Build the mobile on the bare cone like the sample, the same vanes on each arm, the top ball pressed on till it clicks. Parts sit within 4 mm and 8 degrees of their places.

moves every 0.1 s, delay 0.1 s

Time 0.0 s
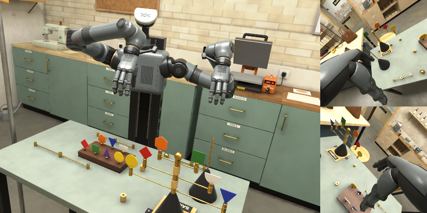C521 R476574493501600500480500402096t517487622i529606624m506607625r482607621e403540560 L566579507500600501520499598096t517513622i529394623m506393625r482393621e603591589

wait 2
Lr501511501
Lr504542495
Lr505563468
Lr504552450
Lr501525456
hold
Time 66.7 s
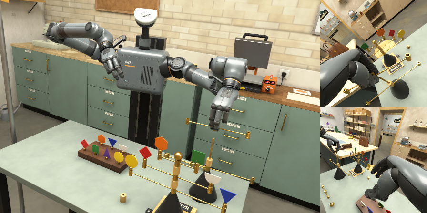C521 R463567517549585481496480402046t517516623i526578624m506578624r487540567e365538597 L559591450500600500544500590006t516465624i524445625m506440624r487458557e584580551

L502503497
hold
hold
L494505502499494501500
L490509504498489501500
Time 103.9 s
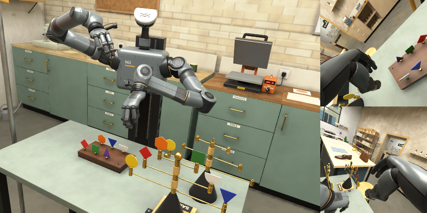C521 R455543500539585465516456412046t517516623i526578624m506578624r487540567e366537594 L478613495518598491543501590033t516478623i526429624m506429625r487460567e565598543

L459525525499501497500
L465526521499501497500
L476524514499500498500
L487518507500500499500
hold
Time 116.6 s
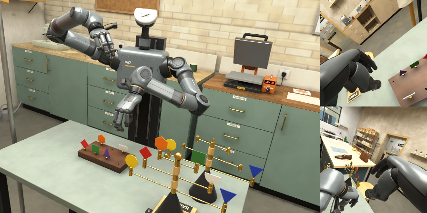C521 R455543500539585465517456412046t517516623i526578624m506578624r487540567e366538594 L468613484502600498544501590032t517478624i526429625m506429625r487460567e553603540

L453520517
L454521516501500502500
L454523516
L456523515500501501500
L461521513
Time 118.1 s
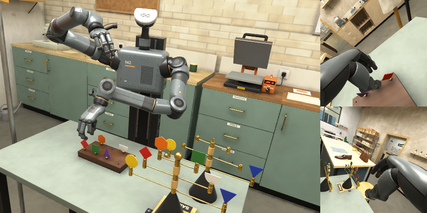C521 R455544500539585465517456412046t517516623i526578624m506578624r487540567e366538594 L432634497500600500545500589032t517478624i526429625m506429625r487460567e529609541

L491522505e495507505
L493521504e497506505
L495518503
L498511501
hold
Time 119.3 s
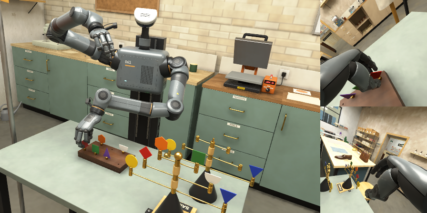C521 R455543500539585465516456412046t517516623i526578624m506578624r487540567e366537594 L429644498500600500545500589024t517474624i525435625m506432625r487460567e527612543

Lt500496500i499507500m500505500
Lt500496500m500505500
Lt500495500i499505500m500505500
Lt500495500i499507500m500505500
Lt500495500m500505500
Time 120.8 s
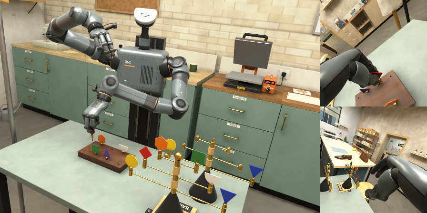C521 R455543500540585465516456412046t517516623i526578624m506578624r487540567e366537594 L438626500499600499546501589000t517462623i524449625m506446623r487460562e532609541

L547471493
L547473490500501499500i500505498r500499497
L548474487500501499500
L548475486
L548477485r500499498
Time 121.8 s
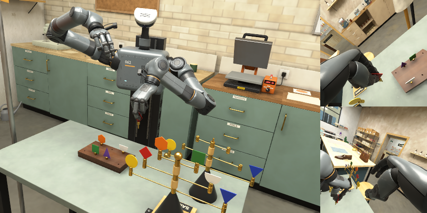C521 R455543500539585465516456412046t517516623i526578624m506578624r487540567e366537594 L492599484500600500549500587000t516463624i524451624m506446624r487458556e568600546

L549485480499501500500
L549487479
L550490477t503488496r500499500
L549494477
L548500476
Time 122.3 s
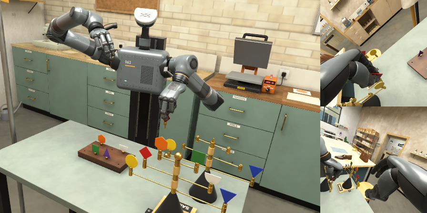C521 R455543500539585465516456412046t517516623i526578624m506578624r487540567e366537594 L516593474499600500550501586000t516463624i524451624m506446624r486458556e576597550

L545507476500501499500
L533514480
L520518486500501500500
L509512493
hold
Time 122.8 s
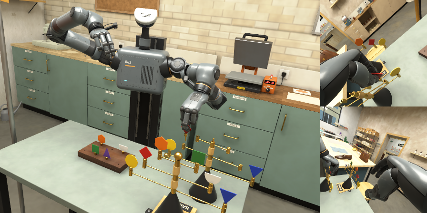C521 R455544500539585465517456412046t517516623i526578624m506578624r487540567e366537594 L534599463499600500552500585000t517463624i524451624m506446624r486457556e580596553

hold
hold
L499501500501493501500
L499503499502486503500
L498505499502485504500t503488496m500502499
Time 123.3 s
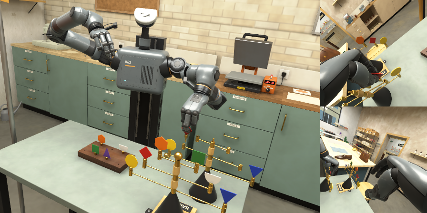C521 R455543500539585465517456412046t517516623i526578624m506578624r487540567e366537594 L534599463498600501546500589000t517463624i524451624m506446624r486457556e580596553

L498506499502487504500
L499506500501492502500
L500507500
L499509499500499500500
L499509498500498500500
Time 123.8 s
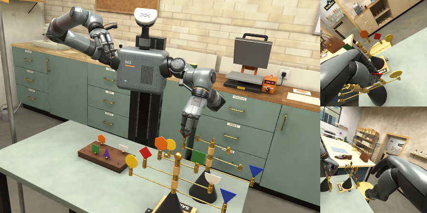C521 R455543500539585465517456412046t517516623i526578624m506578624r487540567e366537594 L533603463494600502531500595000t517463623i524451624m506446624r486457556e579599554

L498508496500495500500
L497505494500492500500
L497502495
hold
hold
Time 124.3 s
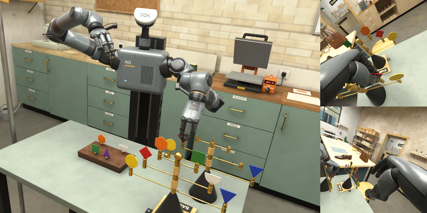C521 R455544500539585465516456412046t517516623i526578624m506578624r487540567e366537594 L532606461494600502523499597000t517463623i524451624m506446624r486457556e578600554

hold
Lt502494498i500502499m500501500
Lt499500500i500499500m500501500
Lt500501500m500499500
Lt500501500i500497501m500498500
Lt501501500m500497500
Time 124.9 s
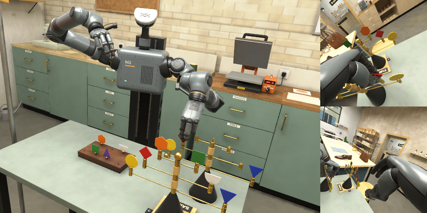C521 R455543500539585465516456412046t517516623i526578624m506578624r487540567e366537594 L532606461494600502523499597000t516466624i524452624m506446624r486457556e578600554

Lt501501500i501494502m500497500
Lt501508499i501485500m500491500r500501504
Lt500512499i502480500m500486500r500501505
Lt500511500i502482500r500501505
Lt500505500i501489499r500501505
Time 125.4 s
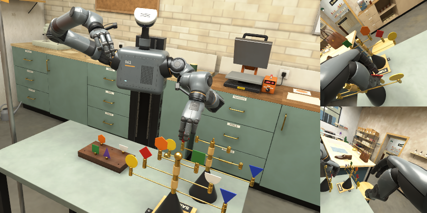C521 R455543500539585465516456412046t517516623i526578624m506578624r487540567e366537594 L532606461494600502523499597018t517473623i525439625m506437624r487458560e578600554

Lr500501505
Lr500501504
hold
hold
L503494501m500499500
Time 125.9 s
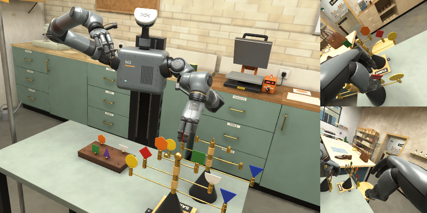C521 R455543500539585465516456412046t517516623i526578624m506578624r487540567e366537594 L532606461494600502523499597032t517478623i526428624m506430624r487460566e578600554

L509484501e505490499
L507473503500502499500
L499467508499506498500
L483474516499508498500
L466491522499506499500
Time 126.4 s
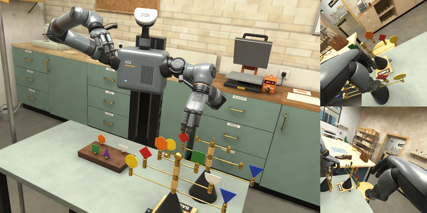C521 R455543500539585465517456412046t517516623i526578624m506578624r487540567e366537594 L533594463495600501528500596033t517478623i526428624m506429624r487460566e579595552

L457508525500504499500
L455517526
L455521525
L457524524
L458526524
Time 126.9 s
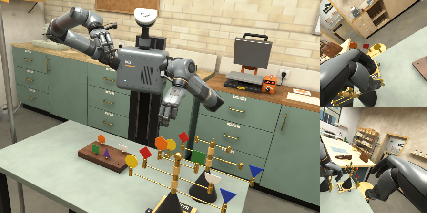C521 R455543500539585465517456412046t517516623i526578624m506578624r487540567e366537594 L511600477497600501533500594033t517478623i526428624m506429624r487460566e575602552

L458528523500501500500
L459530522500502500500
L462531522500502500500
L464534522500503500500
L466537521500505499500
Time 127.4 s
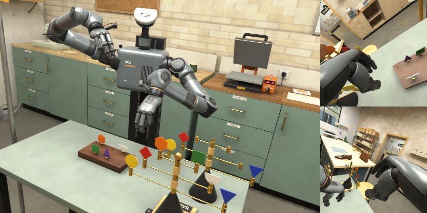C521 R455543500539585465516456412046t517516623i526578624m506578624r487540567e366537594 L491615488497600501535500594033t517478623i526428624m506429624r487460566e570608552

L471535518499506499500
L480530513499507499500
L489521508499506499500
L496509504
hold
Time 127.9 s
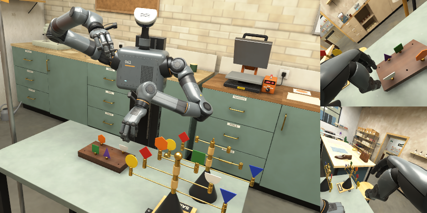C521 R455543500539585465517456412046t517516623i526578624m506578624r487540567e366537594 L478632496500600500545500589033t517478623i526428624m506429624r487460566e566615555

hold
hold
L495508502
L490517504
L489522505
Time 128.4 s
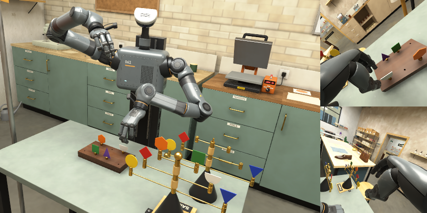C521 R455543500539585465517456412046t517516623i526578624m506578624r487540567e366537594 L475635497500600500545500589033t517478623i526428624m506429624r487460566e565617556

L491523504
L493521503
L495518502e499503502
L498510501
hold
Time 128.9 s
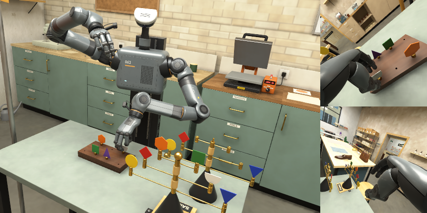C521 R455544500539585465516456412046t517516623i526578624m506578624r487540567e366538594 L472645499500600500545500589033t517478623i526428624m506429624r487460566e563619558

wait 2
Lt500496500i500503500m500504500
hold
Lt500496500i500503500m500504500
Lt500497500i500503500m500504500
Lt500497500i500503500m500504500
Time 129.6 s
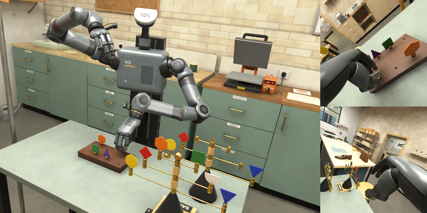C521 R455543500539585465517456412046t517516623i526578624m506578624r487540567e366538594 L472645499500600500545501589025t517474623i526431624m506433624r487460566e563619558

Lt500497500i500503500m500504500
Lt500497500i500503500m500504500
Lt500497500i500503500m500504500
Lt500497500i500503500m500504500
Lt500496500i500503500m500504500
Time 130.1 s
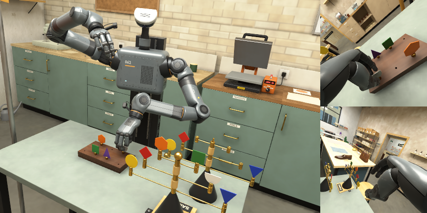C521 R455543500539585465516456412046t517516623i526578624m506578624r487540567e366538594 L472645499500600500545501589015t517469623i525436624m506439624r487460566e563619558

Li500503500m500504500
Lt500496500i500503500m500504500
Lt500496500i500503500m500504500
Lt500496500i500503500m500504500
Lt500496500i500504500m500504500
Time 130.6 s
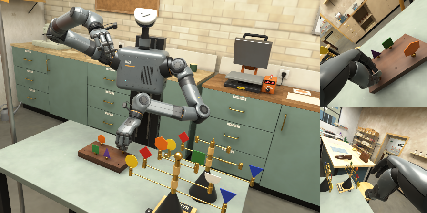C521 R455543500539585465516456412046t517516623i526578624m506578624r487540567e366538594 L472645499500600500545501589005t517464623i525440624m506445624r487460566e563619558

Lt500496500
Lt500496500i500504500
Lt500499500i500499500
Lt500496498i500501499m500502498
Lt501492497i500503499m500504498r500500497
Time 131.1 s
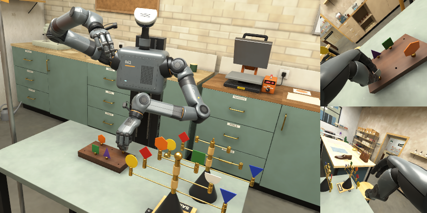C521 R455543500539585465516456412046t517516623i526578624m506578624r487540567e366538594 L472645499500600499545501589000t517461624i524443625m506447625r487460566e563619558

Lt501490496i500505498m500505497
Lm500505498r500500497
L500496500r500500497
L500490500r500500497
L500483500r500500497
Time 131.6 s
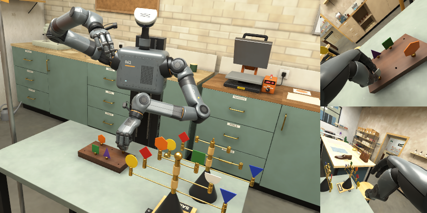C521 R455543500539585465516456412046t517516623i526578624m506578624r487540567e366538594 L472644499500600500545501589000t517460623i524444624m506448624r487460563e563619558

L501477500
L507470498r500499497
L519464493
L530462489
L538465486r500499499
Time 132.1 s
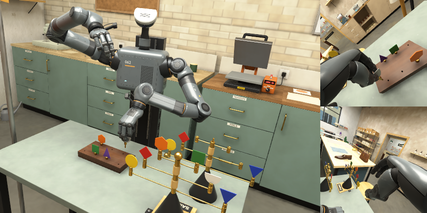C521 R455543500539585465516456412046t517516623i526578624m506578624r487540567e366538594 L477629497500600499545501589000t517460623i524444624m506448624r487459558e567613554

L542469485
L543471484
L544472483
L544473482
L545475482
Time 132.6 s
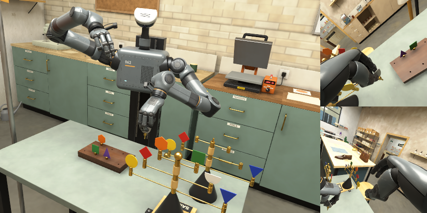C521 R455543500539585465517456412046t517516623i526578624m506578624r487540567e366538594 L498614489499600500545501589000t517460623i524444624m506448624r487458557e576607556

L545476481500499499500
L546477480
L545478480
L546480480
L546480479
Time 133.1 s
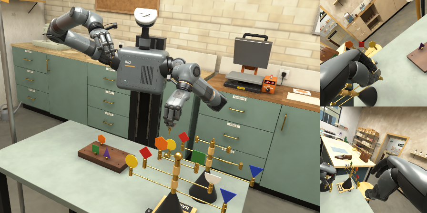C521 R455543500539585465516456412046t517516623i526578624m506578624r487540567e366538594 L525600477500600500544500590000t517460623i524444624m506448624r487458557e584598559

L546481479
L547482478
L547484477
L546486476
L546489475
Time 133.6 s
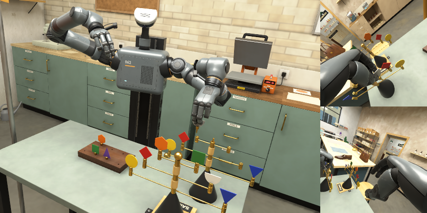C521 R455543500539585465516456412046t517516623i526578624m506578624r487540567e366538594 L550590465500600500545500590000t517460623i524444624m506448624r487458557e586590556

L546491474
L546494472
L545499470
L541508467499499499500
L534518464
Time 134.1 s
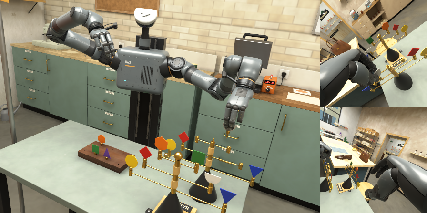C521 R455543500539585465516456412046t517516623i526578624m506578624r487540567e366537594 L575588450499600500545500590000t517460623i524444624m506448624r487458557e580579547

L523525468
L510525476
L502519485
L499508494
hold
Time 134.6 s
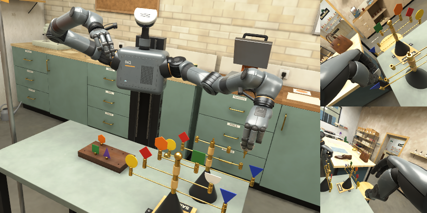C521 R455544500539585465516456412046t517516623i526578624m506578624r487540567e366537594 L583599437499600500544500590000t517460623i524444624m506448624r487458557e570572539

L500500500
hold
hold
hold
L498501501499507500500
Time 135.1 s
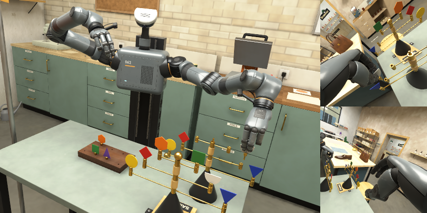C521 R455543500539585465516456412046t517516623i526578624m506578624r487540567e366538594 L583599437500600499544500590000t517460623i524444624m506448624r487458557e570573539

L497502502498514500500
L497502501498514500500
L495504500499512500500
L497503501499508500500e485471492
L499503502499505500500e491479496
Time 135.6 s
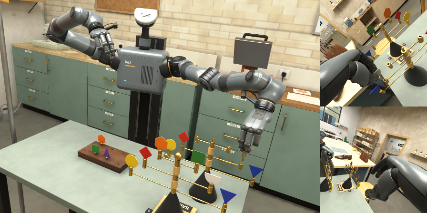C521 R455544500539585465517456412046t517516623i526578624m506578624r487540567e366538594 L581601437499600497562503578000t517460623i524444624m506448624r487458557e563562536

L503505504499503500500
L501508502
L501510500500501500500
L500511499
L500510499
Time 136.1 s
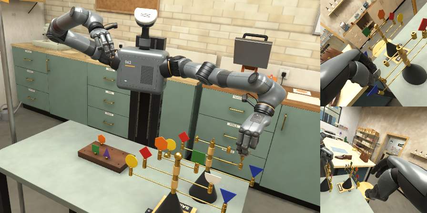C521 R455543500539585465517456412046t517516623i526578624m506578624r487540567e366538594 L581605438499600496565504576000t517460623i524444624m506448624r487458557e562562535

L500506500
Lt500492497i500504499m500505497r500499499
hold
hold
hold
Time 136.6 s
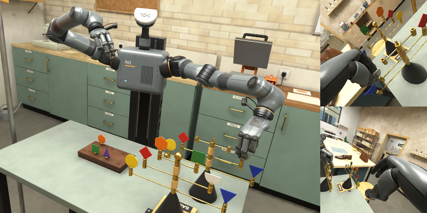C521 R455543500539585465517456412046t517516623i526578624m506578624r487540567e366538594 L581607437499600496565504576000t517460623i524444624m506449624r486457556e563563535

hold
hold
hold
hold
Lt500494498i500503499m500503498
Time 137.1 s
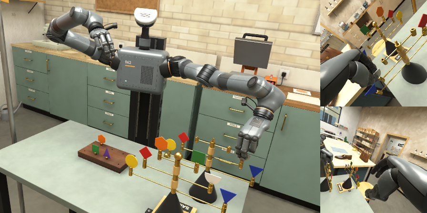C521 R455543500539585465516456412046t517516623i526578624m506578624r487540567e366538594 L581607437499600496565504576000t517460623i524444624m506449624r486457556e563563535

Lt500498500i500501500m500501500
Lt500501500i500499500m500499500
Lt500501500i500499500m500499500
Lt500502500i500498500m500498500
Lt500502500i500497500m500498500
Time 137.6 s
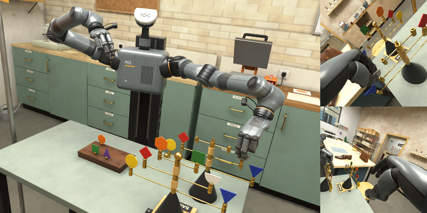C521 R455543500539585465517456412046t517516623i526578624m506578624r487540567e366538594 L581607437499600496565504576002t517462623i524442624m506447624r486457556e563563535

Lt500506500i501494500m500493500r500501502
Lt500512500i501489500m500486500r500501505
Lt500513500i501488500m500485500r500501505
Li501493500r500501505
Lr500501505
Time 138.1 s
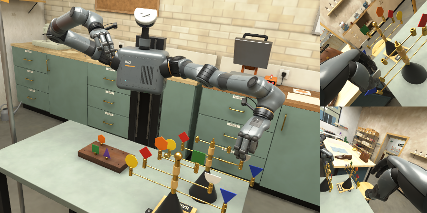C521 R455543500539585465516456412046t517516623i526578624m506578624r487540567e366538594 L581607437499600496565504576027t517474623i526430624m506432624r487458561e563563535

Lr500501504
L501499500r500501503e506504503
L502494499500495500500r500501502e526513513
L501490499500490500500
L500488501500488501500
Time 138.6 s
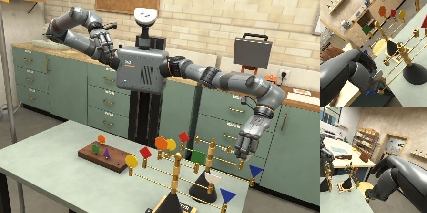C521 R455544500539585465516456412046t517516623i526578624m506578624r487540567e366537594 L582605437500600496561503579031t517477623i526429624m506430624r487460566e567565538

L500483501499486501500
L498479501499485500500
L489473506500489500500
L480468512500494501500
L471468519
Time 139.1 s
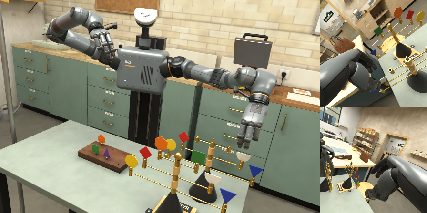C521 R455544500539585465517456412046t517516623i526578624m506578624r487540567e366537594 L578592440500600495541504591032t517477623i526429624m506430624r487460567e583567549

L463473525500499500500e520490522
L458481528
L456489528
L455497528501501501500
L455502529
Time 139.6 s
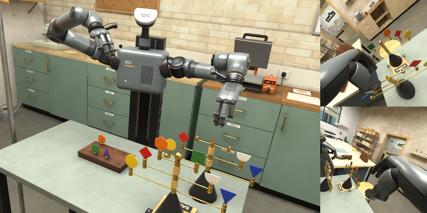C521 R455543500539585465517456412046t517516623i526578624m506578624r487540567e366538594 L556583454501600495540504591032t517477623i526429624m506430624r487460567e592564560

L455506528
L455509528
L455511527
L456513526501500500500e501498502
L456516526
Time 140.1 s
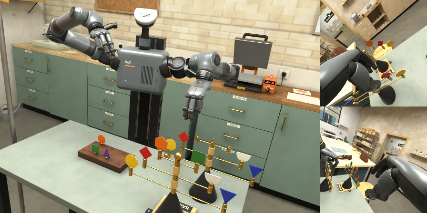C521 R455543500539585465517456412046t517516623i526578624m506578624r487540567e366538594 L534587468500600495541504591032t517477623i526429624m506430624r487460567e595563564

L457517525501501501500
L456519525
L457520524501500500500
L457521524501500500500
L457520523
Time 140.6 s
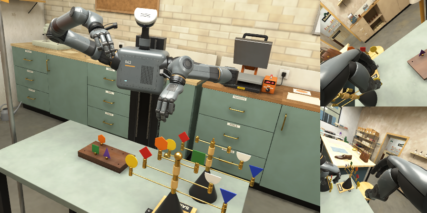C521 R455543500539585465517456412046t517516623i526578624m506578624r487540567e366537594 L511597482500600497541503591032t517477623i526429624m506430624r487460567e593566561

L457521522501501501500
L457522522
L457523521501500500500
L457523520e475518478
L457523520
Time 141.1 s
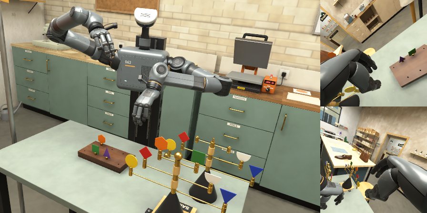C521 R455543500539585465517456412046t517516623i526578624m506578624r487540567e366537594 L488609494500600498541502591032t517477623i526429624m506430624r487460567e584577550

L457523520501500500500
L457524520
L457525519501501501500
L457525518
L458524517e464515488
